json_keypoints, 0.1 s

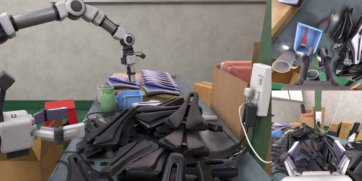R 574 -320 268, 83 55 -7, 56 -83 2, 96. L 667 498 166, 12 -10 -99, 48 -87 15, 23. Camera 704 -741 453, -1 96 -28, 100 1 0
{"right": {"points": [474.5, -385.9, 276.9, 541.8, -271.3, 267.0, 606.3, -367.7, 269.6]}, "left": {"points": [653.1, 510.4, 284.3, 677.4, 479.7, 168.9, 656.9, 516.7, 162.6]}}

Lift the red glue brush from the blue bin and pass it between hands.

{"right": {"points": [474.5, -385.7, 276.8, 541.8, -271.1, 267.0, 606.3, -367.5, 269.6]}, "left": {"points": [652.7, 507.9, 275.5, 680.3, 491.9, 157.8, 663.6, 531.3, 156.4]}}
